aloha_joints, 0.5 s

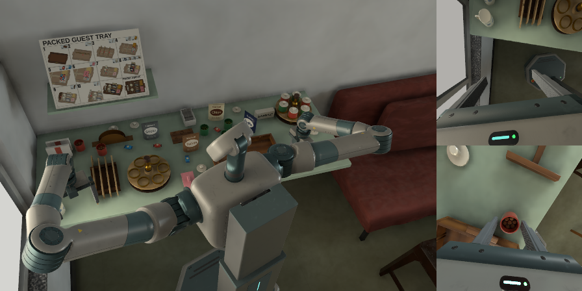R joints 83 111 -105 132 -103 72 -68, 256 -559 35, 0 0 -100, -100 0 0, 66. L joints 18 121 -15 128 117 -77 25, 345 493 290, 0 0 -100, 0 -100 0, 128. Torso joints 662. Base. Camera -576 509 1558, 54 -38 -75, -54 -84 4
[0.318, 2.120, -0.263, 2.232, 2.050, -1.337, 0.442, 1.00, 1.443, 1.934, -1.832, 2.295, -1.795, 1.251, -1.179, 0.52, 0.662, 0.000, 0.000, 0.000]

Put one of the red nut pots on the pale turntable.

[0.319, 2.120, -0.265, 2.232, 2.049, -1.335, 0.442, 1.00, 1.470, 1.949, -1.795, 2.310, -1.760, 1.307, -1.197, 0.31, 0.663, 0.000, 0.000, 0.000]
